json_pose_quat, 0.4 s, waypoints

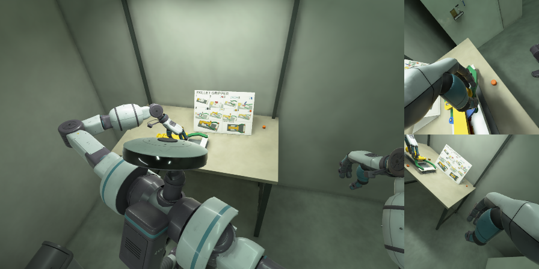R 529 -500 384, 0 1 -100, 81 59 0, 28, tips 22 33 153, 34 82 155, 9 82 154. L 541 393 102, 1 0 -100, -35 94 0, 36, tips 21 -31 153, 34 -81 154, 9 -92 156. Base. Camera -159 -375 1075, 58 46 -67, 58 -81 -6
{"right": {"position": [0.529, -0.500, 0.384], "rotation": [0.002, -0.454, -0.891, -0.002], "gripper": 0.028, "thumb": [0.022, 0.033, 0.153], "index": [0.034, 0.082, 0.155], "middle": [0.009, 0.082, 0.154]}, "left": {"position": [0.541, 0.393, 0.102], "rotation": [0.003, -0.180, 0.984, 0.001], "gripper": 0.036, "thumb": [0.021, -0.031, 0.153], "index": [0.034, -0.081, 0.154], "middle": [0.009, -0.092, 0.156]}, "base": [0.000, 0.000, 0.000]}

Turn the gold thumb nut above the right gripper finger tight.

{"right": {"position": [0.528, -0.499, 0.385], "rotation": [0.001, -0.454, -0.891, -0.002], "gripper": 0.029}, "left": {"position": [0.556, 0.366, 0.102], "rotation": [0.001, -0.180, 0.984, 0.002], "gripper": 0.033, "index": [0.034, -0.085, 0.154], "middle": [0.009, -0.083, 0.154]}, "base": [0.000, 0.000, 0.001]}
